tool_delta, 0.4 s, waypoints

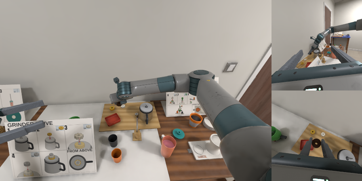R -114 535 596, -24 79 56, 91 0 40, 40. L -354 325 298, 82 9 56, 57 -7 -82, 128. Base. Camera 726, 0 59 80, 100 0 0

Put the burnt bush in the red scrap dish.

R463439571497501504460 L500500499500500500500 B500500500
